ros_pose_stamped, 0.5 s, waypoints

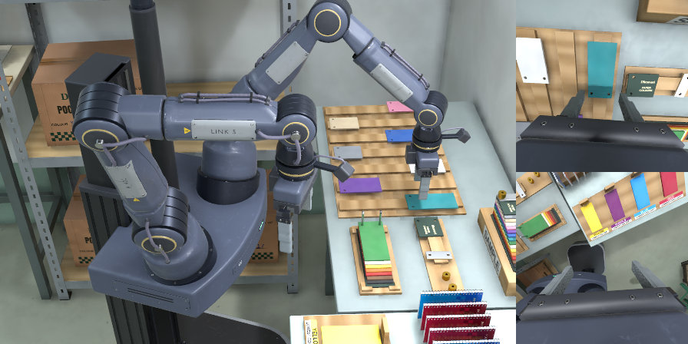R 358 -226 313, 0 0 -100, 0 -100 0, 110. L 523 278 58, 0 0 -100, 30 -95 0, 64. Base. Camera 651 -1148 1170, -29 74 -61, 94 34 -4
right_pose: {position: {x: 0.3583, y: -0.2260, z: 0.3133}, orientation: {x: 1.000, y: 0.000, z: -0.001, w: 0.000}}
right_gripper: {position: 0.1100}
left_pose: {position: {x: 0.5230, y: 0.2780, z: 0.0576}, orientation: {x: 0.988, y: 0.154, z: -0.002, w: 0.001}}
left_gripper: {position: 0.0637}
base: {forward: 0.0000, left: 0.0000, turn_left: 0.000}

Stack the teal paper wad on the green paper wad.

right_pose: {position: {x: 0.3582, y: -0.2260, z: 0.3133}, orientation: {x: 1.000, y: 0.000, z: -0.001, w: 0.000}}
left_pose: {position: {x: 0.5266, y: 0.2830, z: 0.0126}, orientation: {x: 0.985, y: 0.175, z: 0.001, w: 0.000}}
